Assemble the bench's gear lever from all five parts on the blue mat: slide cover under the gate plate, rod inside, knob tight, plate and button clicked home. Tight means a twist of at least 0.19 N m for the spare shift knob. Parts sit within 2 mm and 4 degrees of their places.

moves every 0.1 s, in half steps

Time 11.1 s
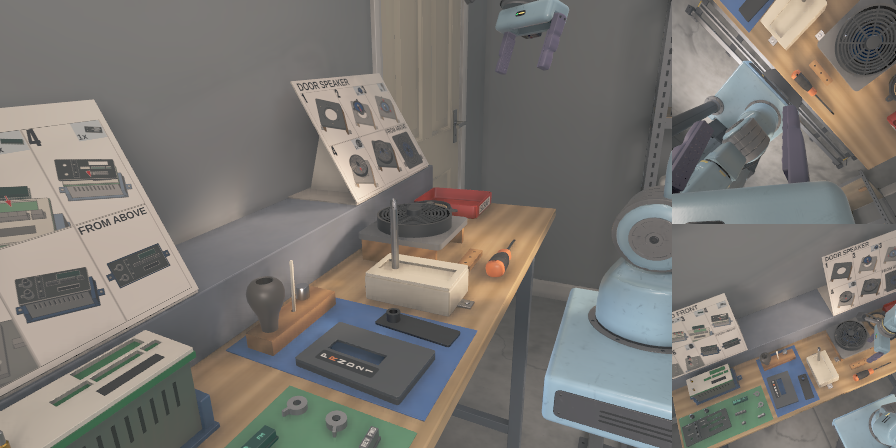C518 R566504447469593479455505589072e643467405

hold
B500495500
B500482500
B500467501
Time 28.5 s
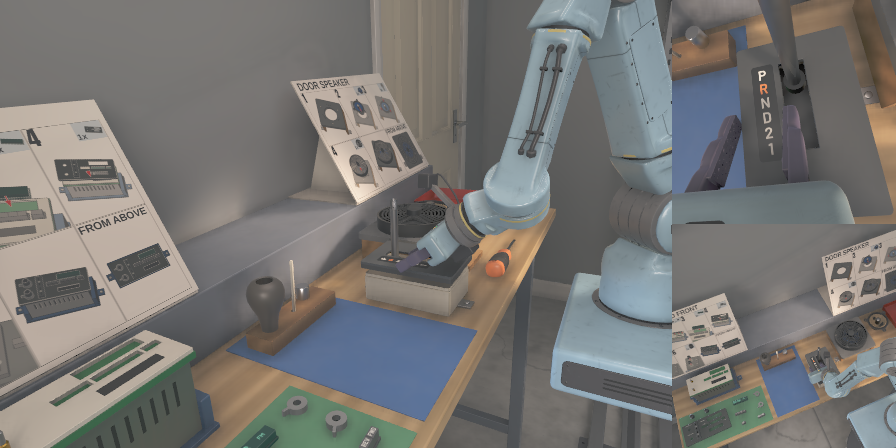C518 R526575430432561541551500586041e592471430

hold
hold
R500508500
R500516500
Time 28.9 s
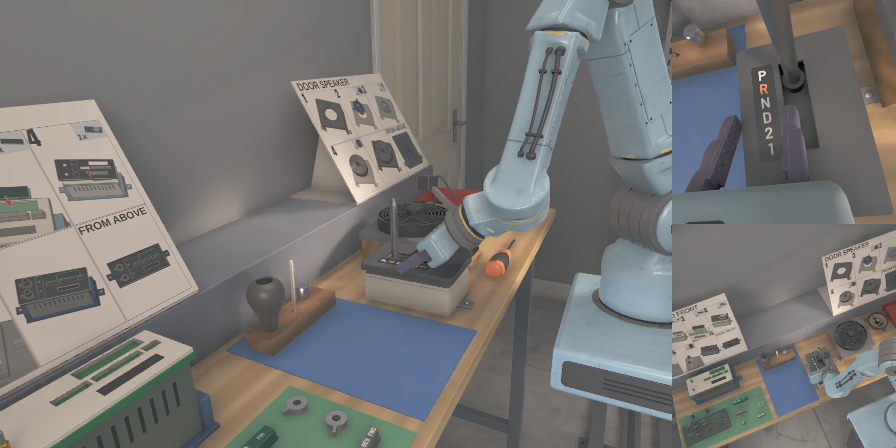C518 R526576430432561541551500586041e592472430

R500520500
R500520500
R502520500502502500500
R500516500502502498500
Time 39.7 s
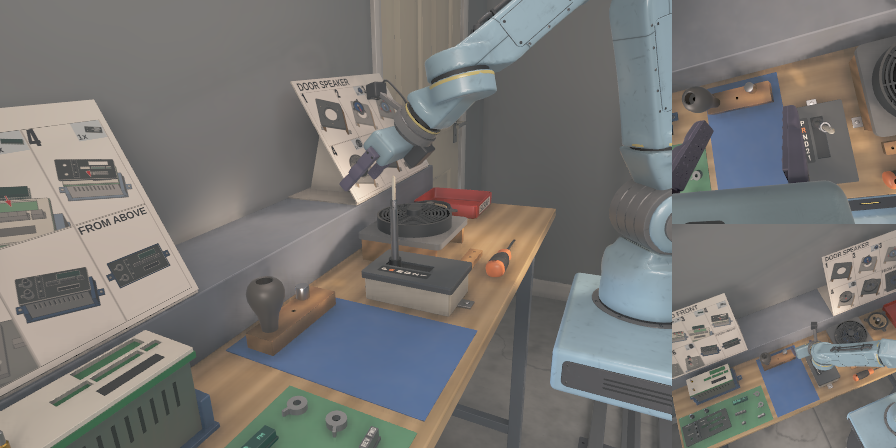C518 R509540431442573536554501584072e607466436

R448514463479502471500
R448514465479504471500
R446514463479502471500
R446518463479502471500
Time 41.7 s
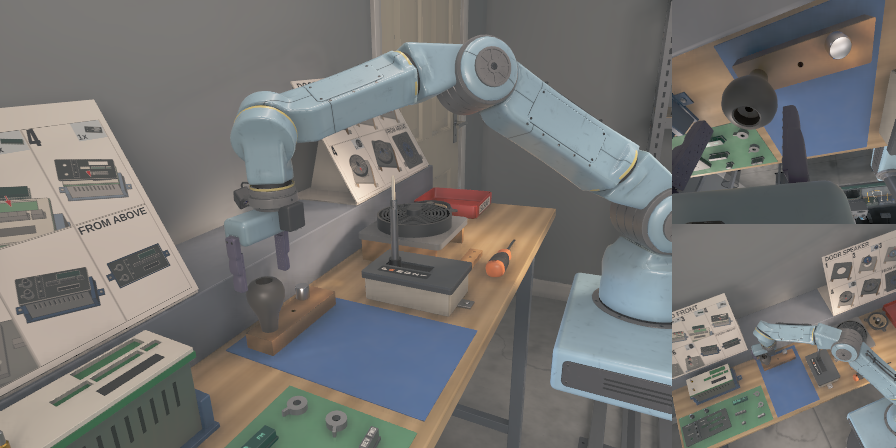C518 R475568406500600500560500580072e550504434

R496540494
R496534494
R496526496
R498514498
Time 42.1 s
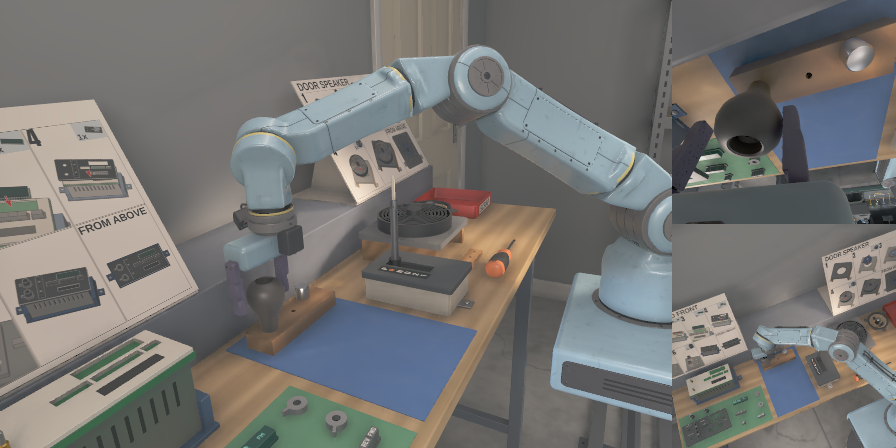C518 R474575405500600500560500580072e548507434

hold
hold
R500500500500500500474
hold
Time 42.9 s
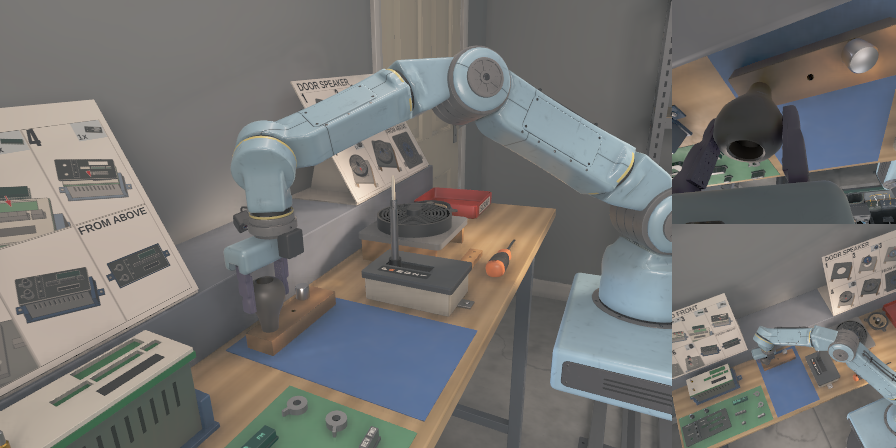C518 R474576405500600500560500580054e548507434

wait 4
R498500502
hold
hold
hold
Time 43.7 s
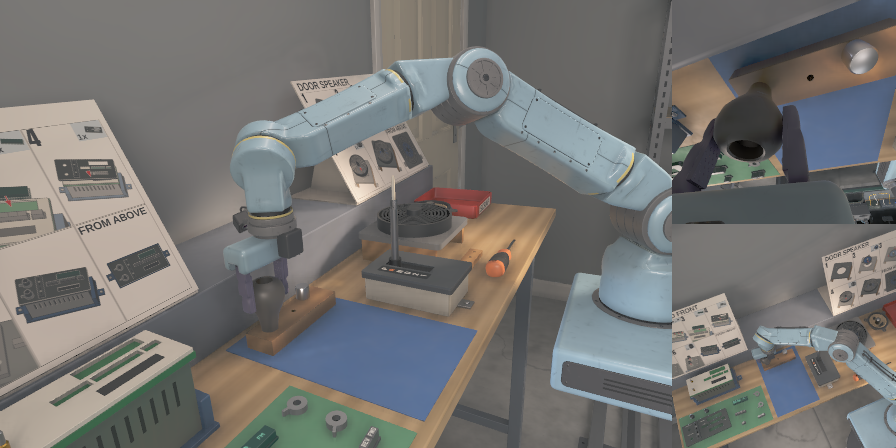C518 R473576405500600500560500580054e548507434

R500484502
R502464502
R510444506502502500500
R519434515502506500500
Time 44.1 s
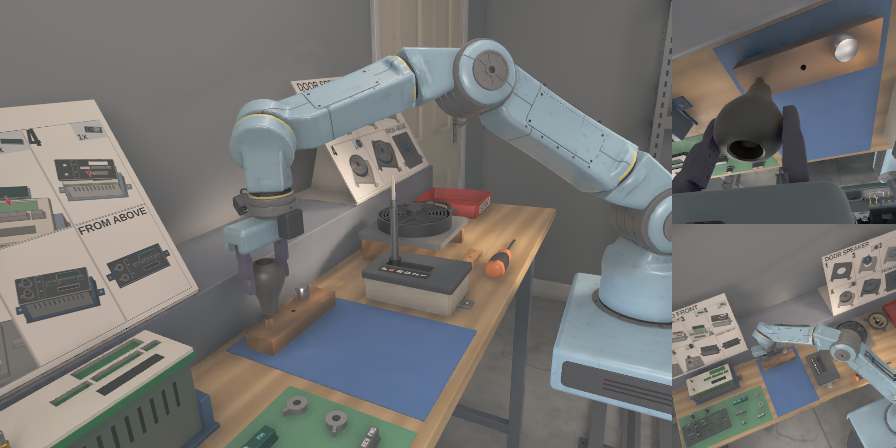C518 R475567406500600500560500580054e550505434

R533424522500508500500
R545418530500512500500
R550416534500514500500
R550418534500514498500
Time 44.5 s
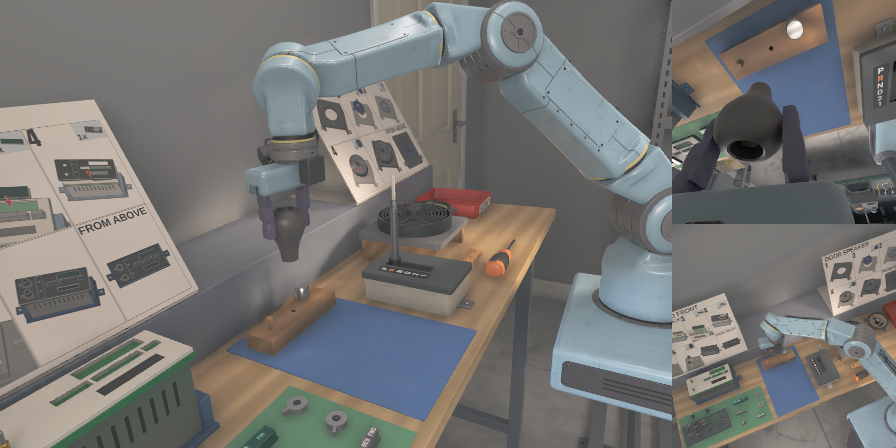C518 R484550413499600501567500574054e560492437

R550416534500512498500
R550416534500512498500
R554420537500514500500
R558428539500512500500
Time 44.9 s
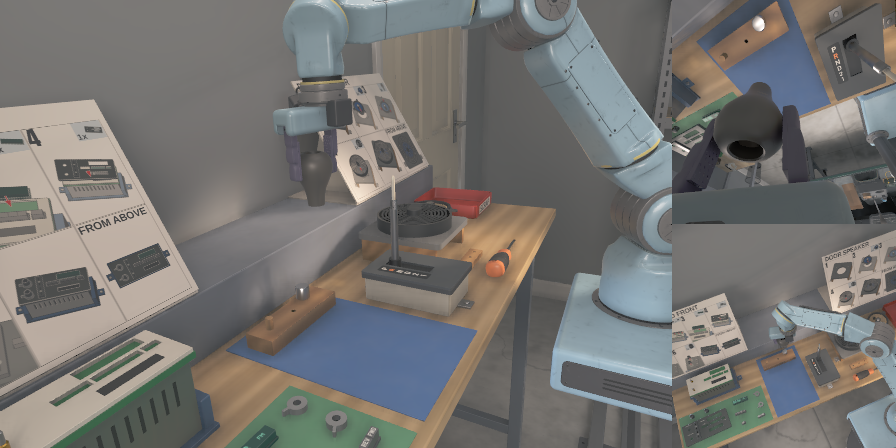C518 R496532421500600501574500567054e573482441

R566446545500508498500
R570468549500506498500
R574488552
R578498552
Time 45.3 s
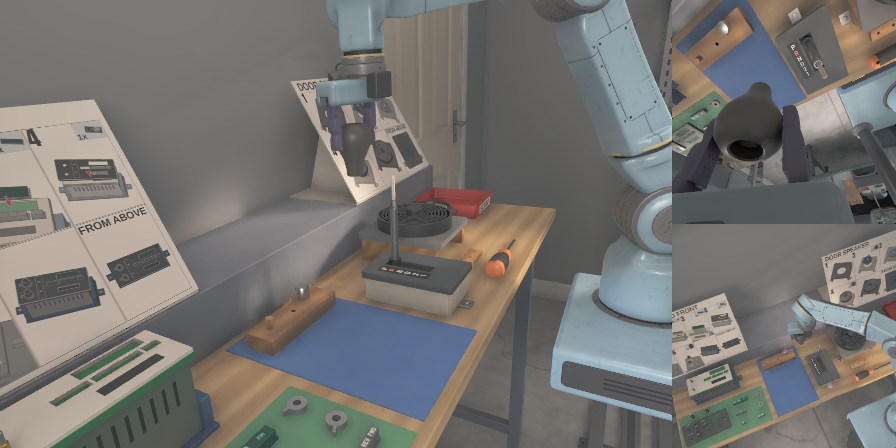C518 R512526432500600501577499564054e589472445

R574504550
R566506545
R548506532
R529502519
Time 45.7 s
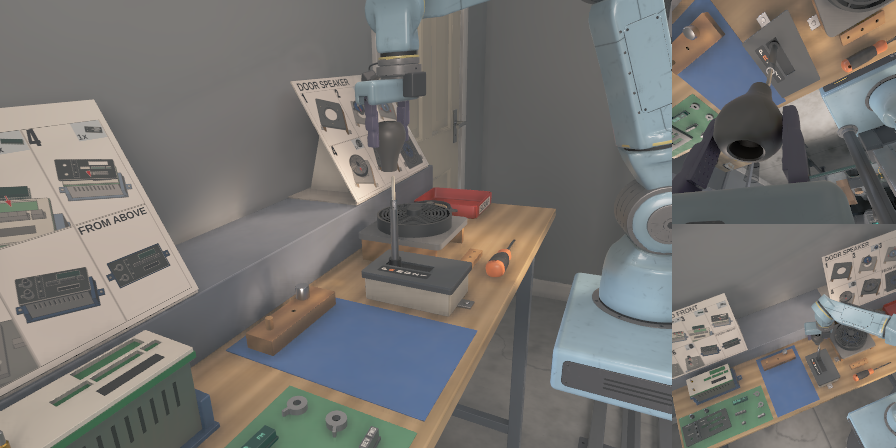C518 R524528440500600501577499564054e604467445

R512502509500500500500
hold
hold
hold
R500508500
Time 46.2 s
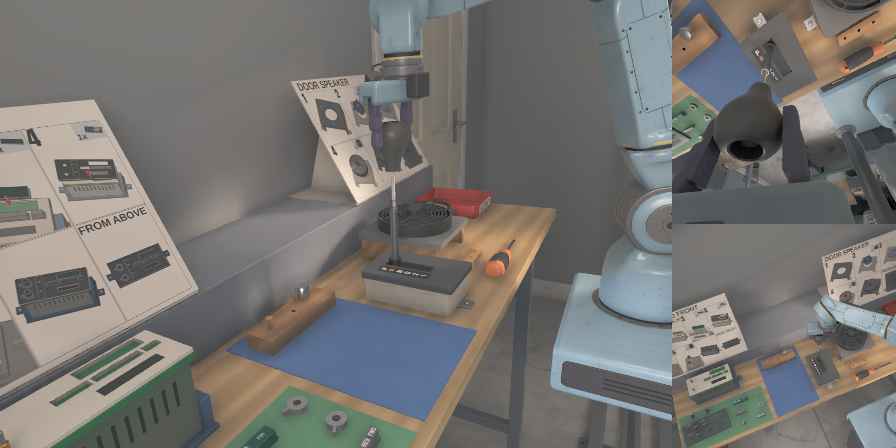C518 R525528441500600501577499564054e606466445

R500520500
R500534500
R500544500
R500546500
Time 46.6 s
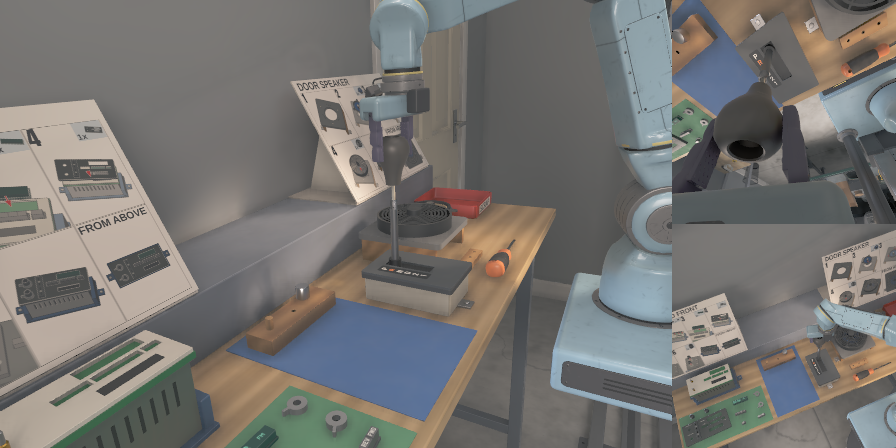C518 R525535441501600501577499564054e604467445

R500538500
R500532500
R500528500500500502500
R500524500
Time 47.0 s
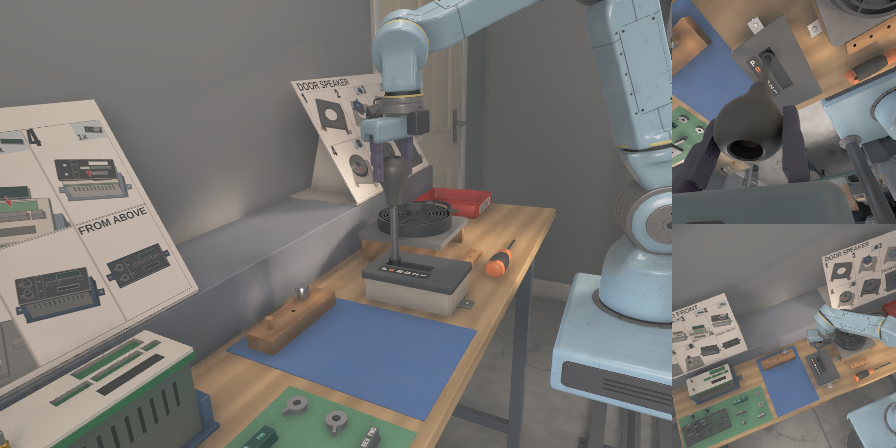C518 R525543441500600501577499564054e603467446

R500520500
hold
hold
R502502494500528500500
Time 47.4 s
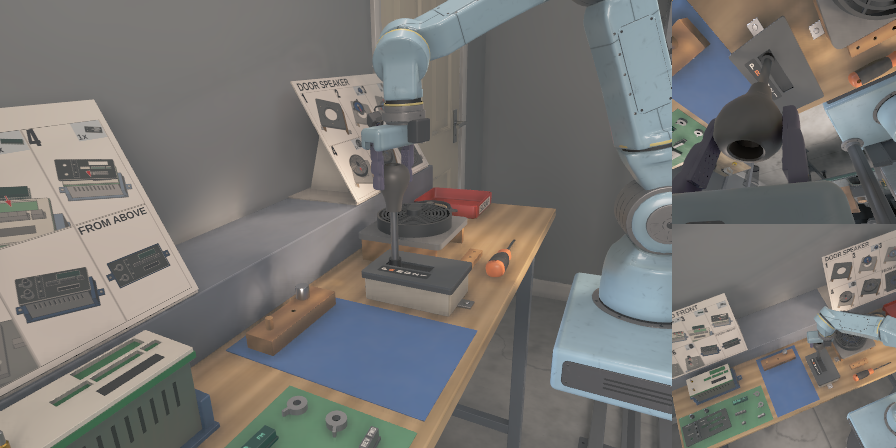C518 R525545441500600501577500564054e602467446

R507502488498558500500
R505502482498578500500
R503502478498590500500
R499502478500596500500
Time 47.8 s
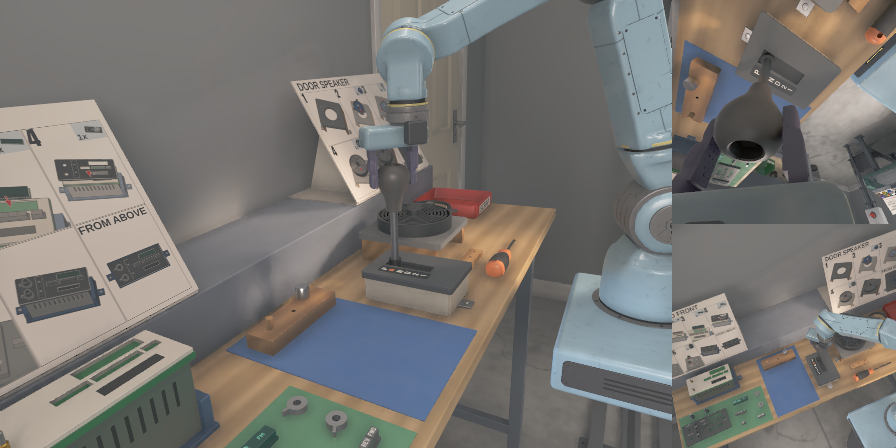C518 R527545438500600500599500515054e603467444

R495502478500594500500
R491502480498594500500
R487502479498596500500
R485502481500596500500
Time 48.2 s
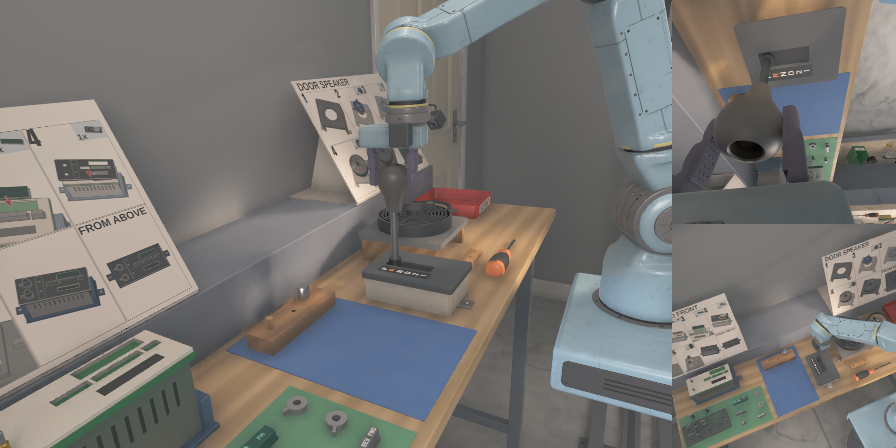C518 R526545433500600500585500447054e602467442

R481502485500600500500
R479502489500600500500
R476502493500600500500
R474502497500602500500
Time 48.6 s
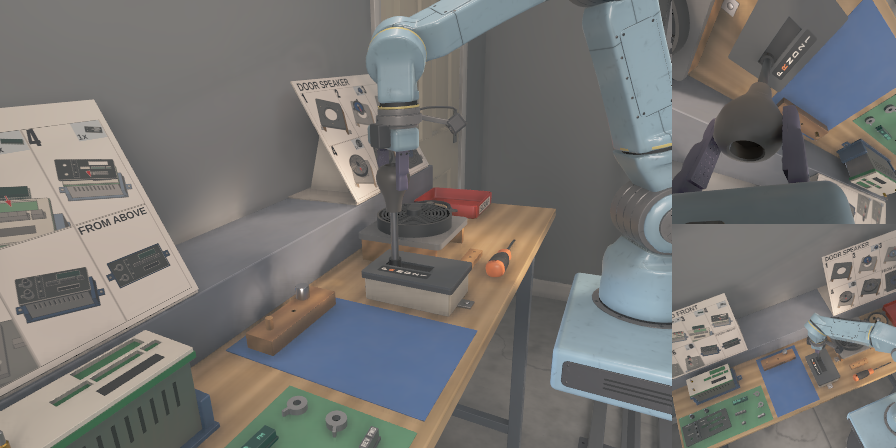C518 R522545430500600500526500404054e598469440

R474502503500604500500
R476502507500604502500
R475502511500606502500
R479502517500608500500
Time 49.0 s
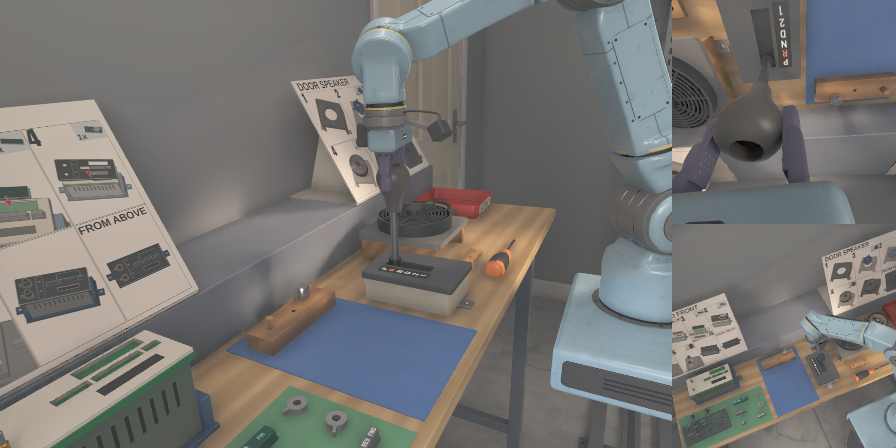C518 R516545431500600500451500413054e594470438

R481502521500612500500
R487502523500610500500
R493502526500610500500
R497502528500612500500
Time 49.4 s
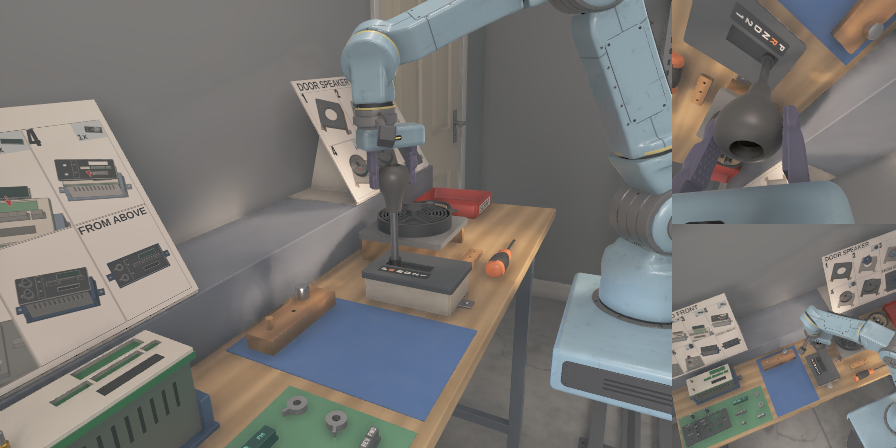C518 R513545436500600500402500478054e591471436

R503502528500612500500
R509502526500612500500e505498484
R513502523500610500500
R517502521500608500500
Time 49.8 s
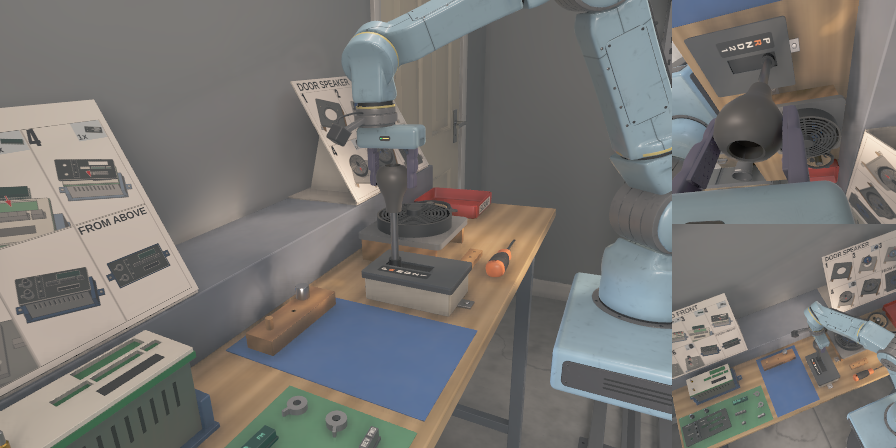C518 R514545441500600500419500558054e592471433

R519502515500598500500
R517502511500584500500
R514502507500560500500
R508502502500528500500
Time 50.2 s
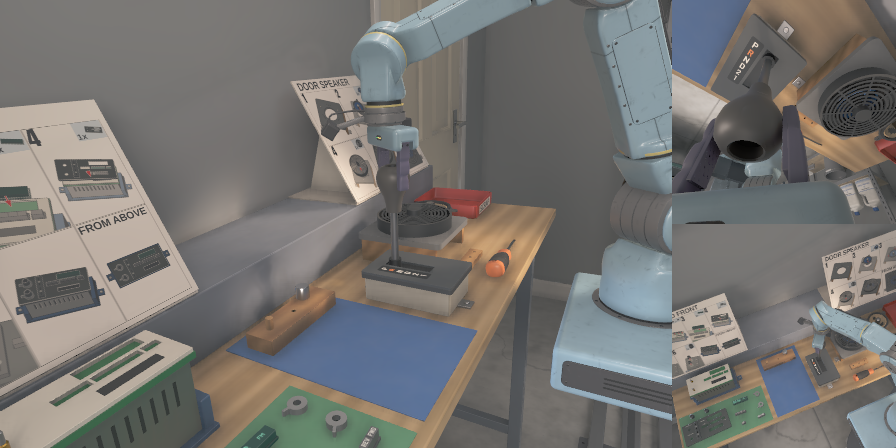C518 R518545443500600500467500595054e595470432

hold
hold
R502502500500500500511
hold
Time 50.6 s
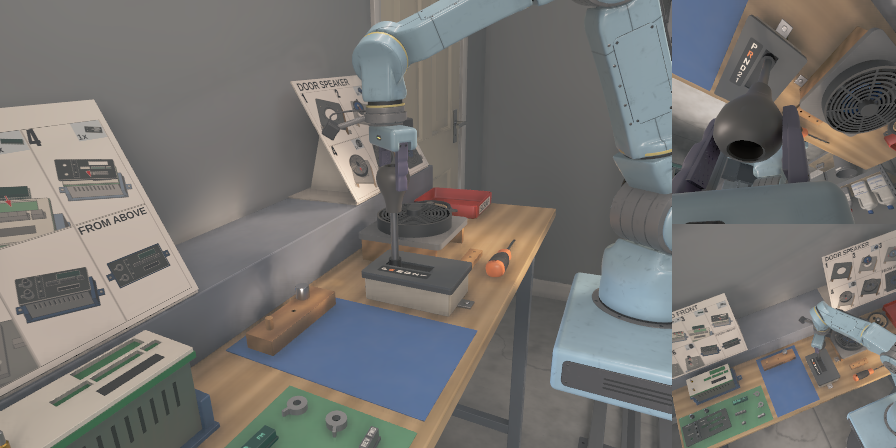C518 R518545444500600500471500596057e595470432

hold
hold
R498500498500496500500
R490500500502474500500
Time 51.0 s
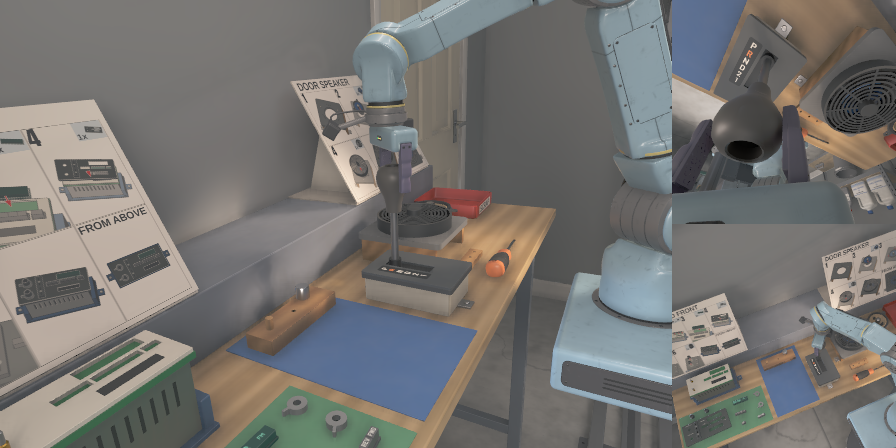C518 R518545444500600500470500595065e595470432

R482500501502446500500
R478500495500420498500
R479500485500400498500
R481500477500392500500
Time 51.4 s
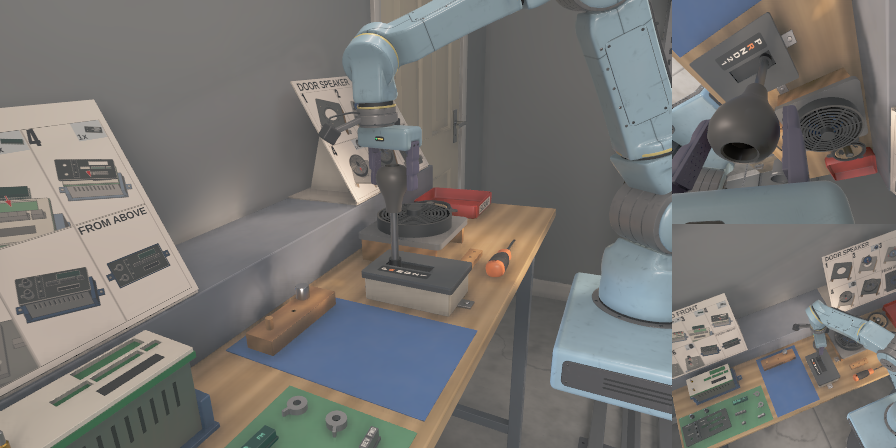C518 R514545442500600500423500564065e591471433

R485500473500390500500
R491500472500390500500
R499500470500390500500
R505500470500390500500
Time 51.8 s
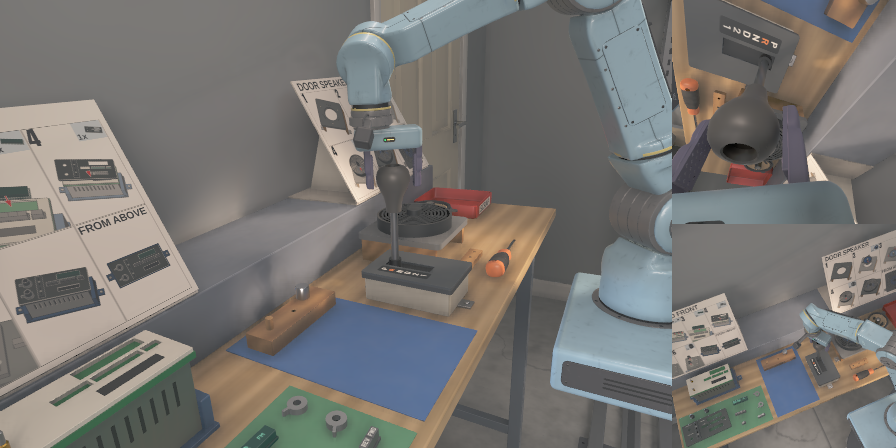C518 R512545436500600500401500485065e590472435

R511500473500392500500
R517500475500390500500
R521500479500390500500
R525500485500392500500
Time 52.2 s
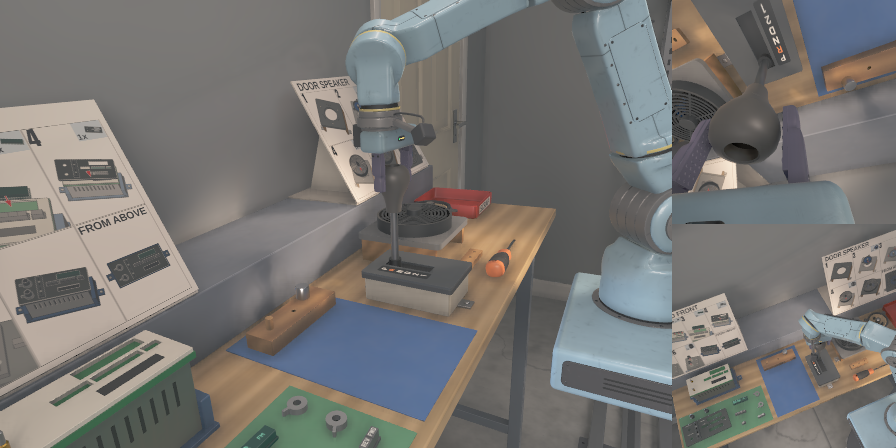C518 R516545431500600500444500417065e593471437

R527500489500394500500
R528500495500398500500
R526500501500400500500
R526500507500402500500
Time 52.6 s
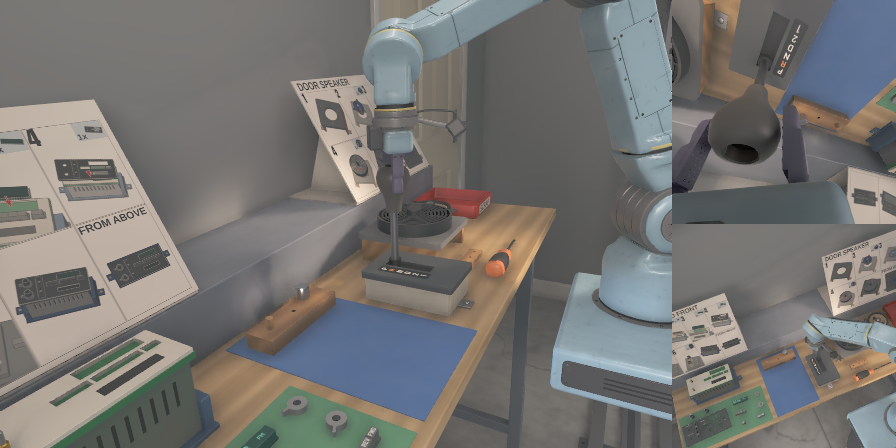C518 R521546429500600500519500402065e598469440

R525498511500402500500
R523500513500402500500
R517500517500404500500
R513500521500406500500
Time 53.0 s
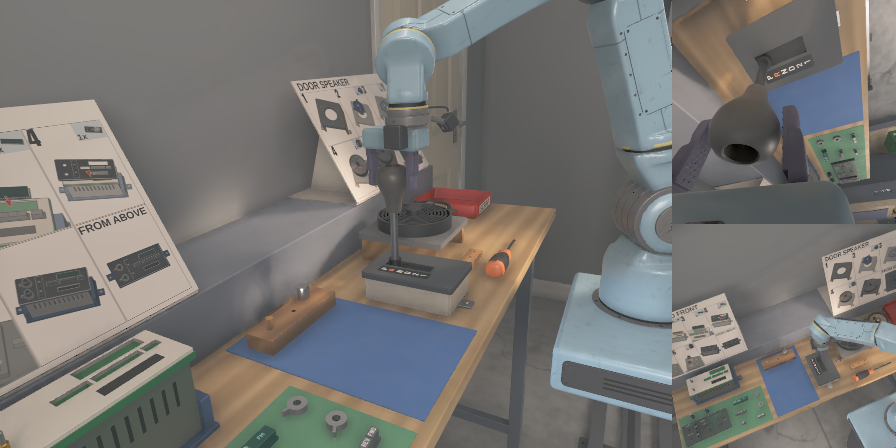C518 R526545432500600500580500440065e602467442

R511500525500406500500
R507500526500408502500
R503500526500410502500
R499500524500408500500
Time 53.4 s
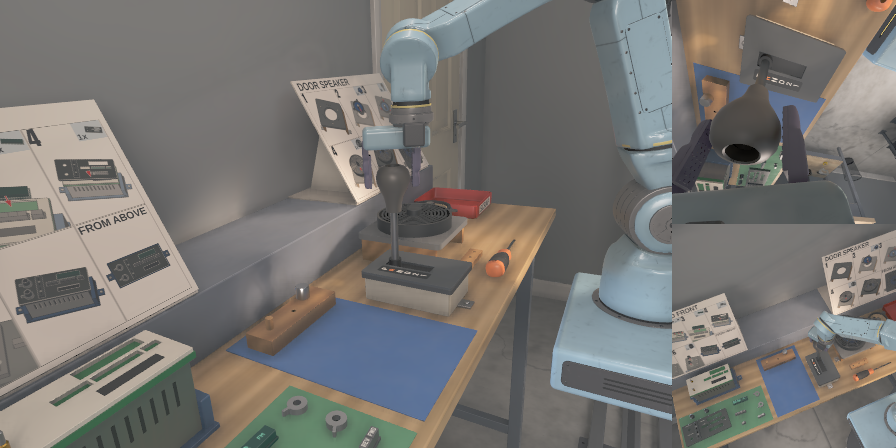C518 R528545438500600500600500507065e604467444

R493500524500412500500
R487500517500422500500
R488500509500440500480
R492500504500466500500
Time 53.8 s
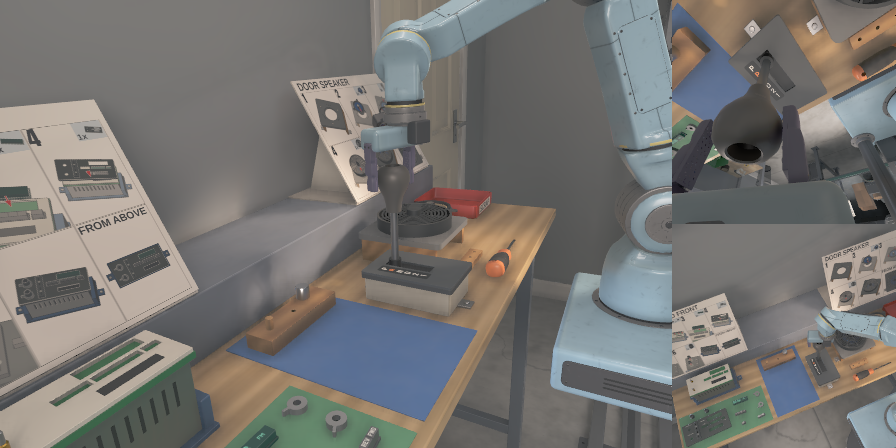C518 R525545441500600500579500561063e602467447

hold
hold
hold
hold
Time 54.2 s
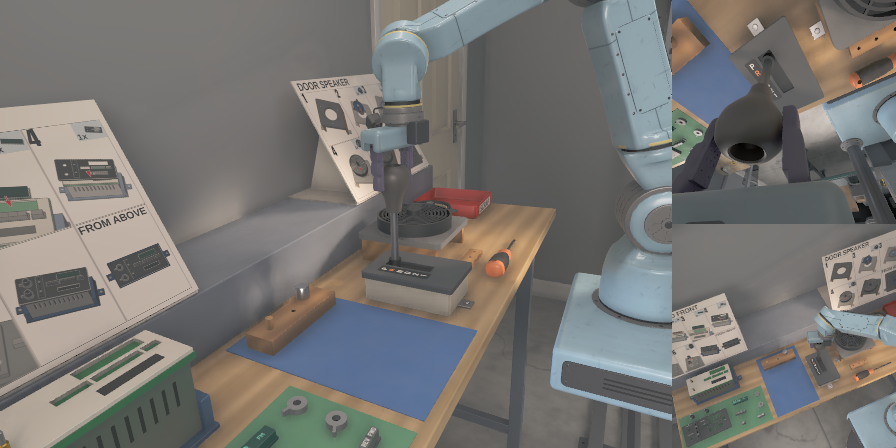C518 R525546441500600500576500564053e602468447

R502500502500502500490
hold
hold
hold
hold
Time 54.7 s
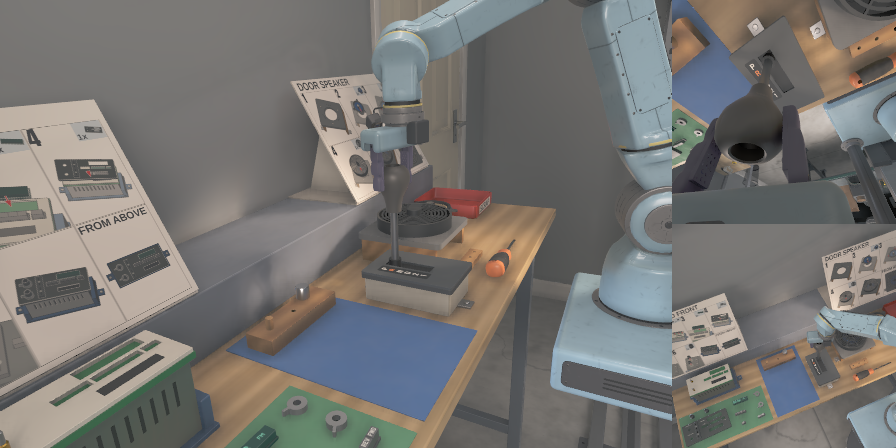C518 R525546441500600500577500564053e602468447

R504500496500528500500
R506500490500558500500
R507500484500580500500
R505500480500590500500
